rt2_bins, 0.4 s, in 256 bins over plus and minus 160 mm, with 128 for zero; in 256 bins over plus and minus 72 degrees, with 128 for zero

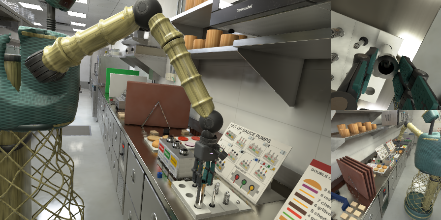R 699 -648 142, 0 0 -100, -99 -14 0, 38. Base. Camera 294 -1322 544, 31 93 -19, 95 -29 11

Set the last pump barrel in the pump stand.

0 134 169 175 128 128 128 191 128 128 128
